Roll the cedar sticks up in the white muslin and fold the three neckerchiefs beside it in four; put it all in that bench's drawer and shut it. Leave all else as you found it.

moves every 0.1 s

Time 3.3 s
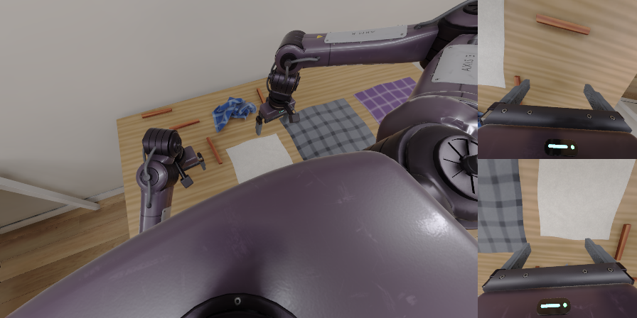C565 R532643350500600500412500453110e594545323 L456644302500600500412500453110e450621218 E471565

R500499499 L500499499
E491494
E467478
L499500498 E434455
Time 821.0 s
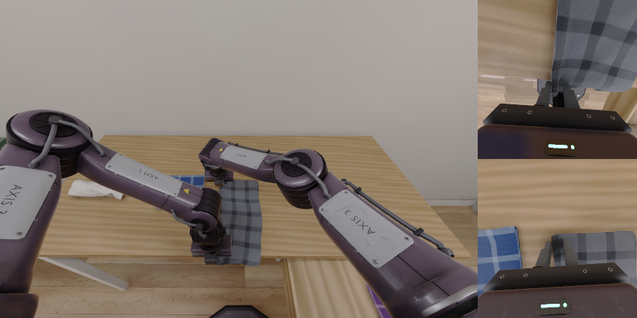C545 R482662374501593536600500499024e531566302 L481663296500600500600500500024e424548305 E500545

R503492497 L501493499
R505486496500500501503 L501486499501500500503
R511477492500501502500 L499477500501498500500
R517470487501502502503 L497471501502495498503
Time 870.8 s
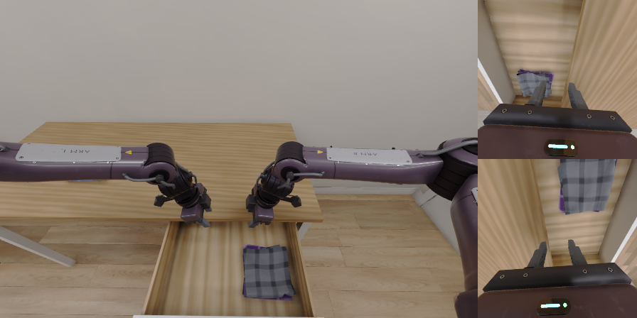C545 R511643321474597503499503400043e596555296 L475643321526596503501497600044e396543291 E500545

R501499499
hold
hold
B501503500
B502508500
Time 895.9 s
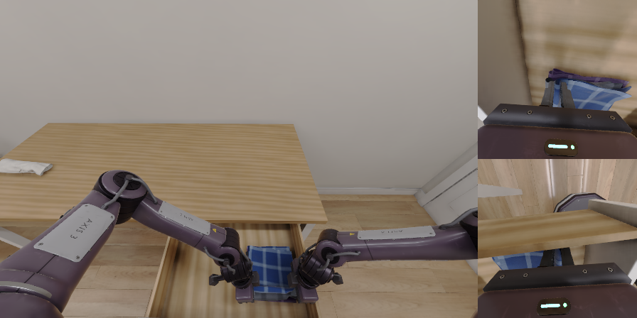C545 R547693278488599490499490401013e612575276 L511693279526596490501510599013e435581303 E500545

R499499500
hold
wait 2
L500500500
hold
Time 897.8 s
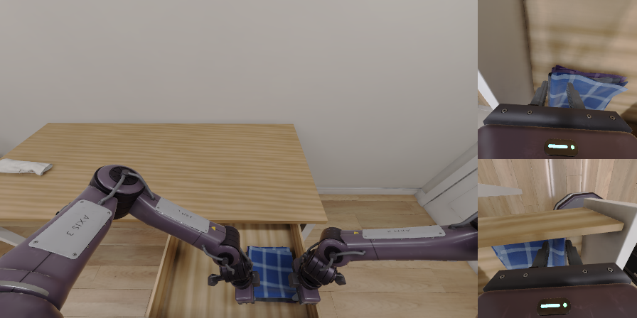C545 R546687277487599490499490401033e614573275 L511687278526596490501510599037e434578304 E500545

R495465508502500501506 L490466508502500501500
R493461515503500501500 L484462516503500502500
R494461521504500502500 L479461521504500502506e480467503
R496464522505500502500 L473464524503500503500e477464501
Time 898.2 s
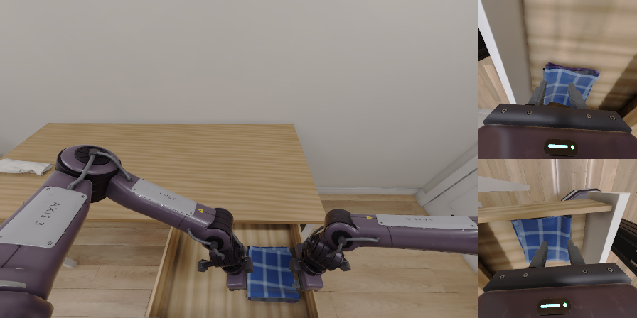C545 R545670285485599496499496400039e618566273 L504670286523597495501505600043e427566306 E500545

R498467520507500503500 L469468525502501503506e475468496
R501472517509499503500 L465474525502501504500e473470494
R504476515510499504500 L461478525502500505506
R506478514510499504500 L459481525501500505500
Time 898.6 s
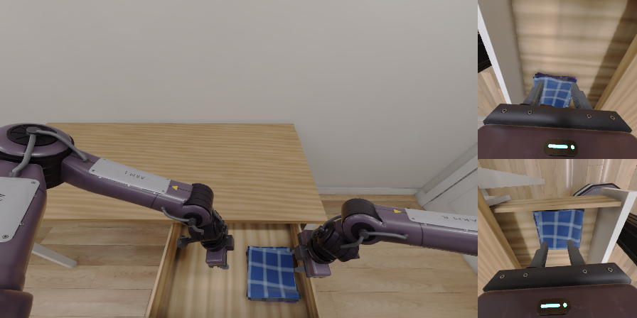C545 R546658293479597509500509400039e623560264 L488659298517599498501502600055e414552303 E500545

R507479514511499504500 L459483525500500506507
R507480514511499505500 L458483525501500506500
R507480513511499505500 L458483525501500505506e478480485
R506480512511499504500 L458483525501500505500e480483485
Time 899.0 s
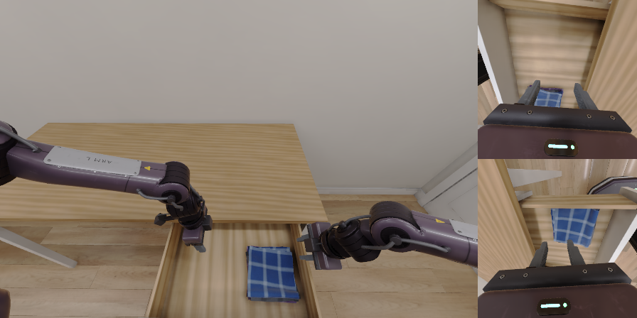C545 R549649299473593525501526403039e629557249 L469651309509600499501501600068e403543296 E500545

R506480513511500504500 L459483525501500506506e479494485
R506480513510500504500 L460484524501500506500
R506482511509499504500 L464486521500500505500
R504486508507499503500 L474489516500500503500
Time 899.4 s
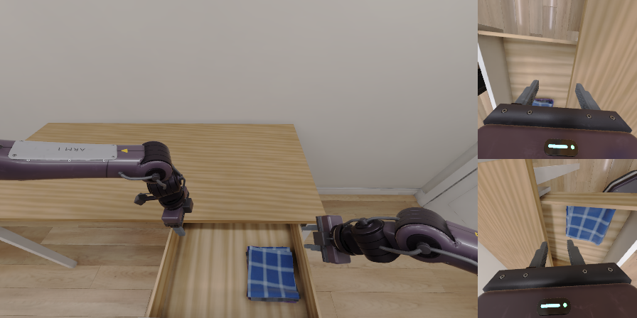C545 R552642304468587536500538408039e631555236 L455645319502600499501501600074e395540290 E500545

R503492504505500502500 L484493509501500502500
L492496503
R500499500 L498499500500500501503
L500500499
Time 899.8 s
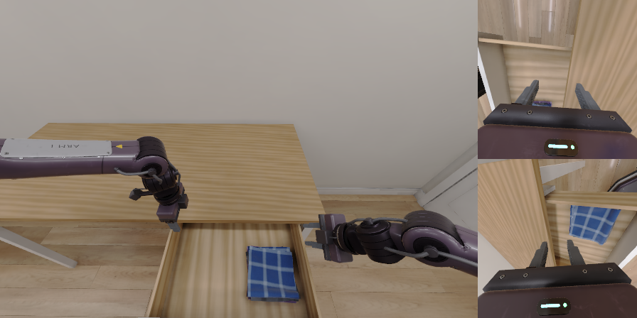C545 R553640306466585540499542409039e631555232 L451644322500600500501500600074e394539289 E500545

hold
hold
hold
hold
B500501500
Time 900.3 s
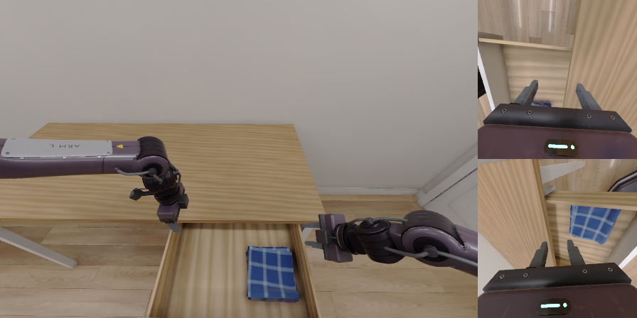C545 R553640306466585540499542409039e631555232 L451644322500600500501500600077e394539289 E500545

B501505500
B502511500
R498499499 B503517500
B504523499
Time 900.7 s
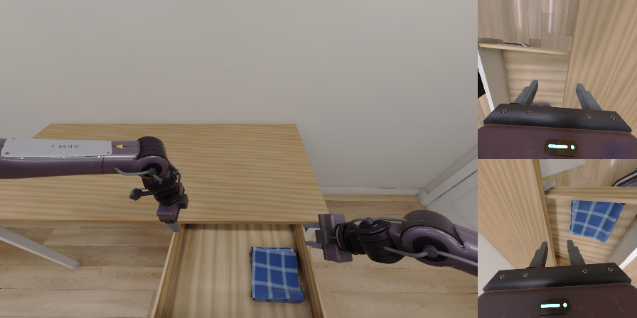C545 R552640306466585540499542409039e631555232 L450644322500600500501500600077e394539289 E500545

B505529499
B506534500
B507538500
B508543499
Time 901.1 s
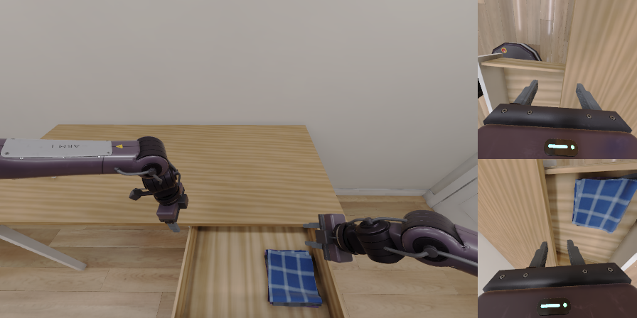C545 R553640306466585540499542409039e630555232 L450644322500600500501500600077e394539289 E500545

B509548499
B510552499
B511555499
B511559499
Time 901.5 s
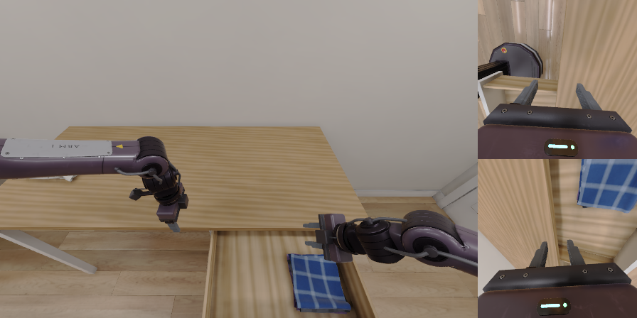C545 R553640306466585540499542409039e630555232 L450644322500600500501500600077e394539289 E500545

B511562499
B512564499
B512566499
B512568499
